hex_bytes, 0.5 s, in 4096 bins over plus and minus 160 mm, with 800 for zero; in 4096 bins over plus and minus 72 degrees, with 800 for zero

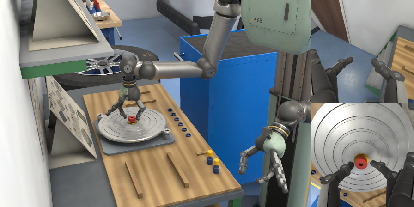R -134 823 1522, -1 100 -1, -96 -1 29, 40, tips 0 -30 145, 23 101 130, 0 28 146, -23 98 134. L 264 738 971, -60 59 -54, -67 0 75, 44, tips 0 32 145, 23 -103 129, 0 -30 146, -23 -103 129. Base. Camera 916, -2 45 89, 100 4 0

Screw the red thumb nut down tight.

8057FD7FF80F7E726EAFC8008008008008008008008008008008017FF800800800800800800A57800800800800800800800800800800800800800800800
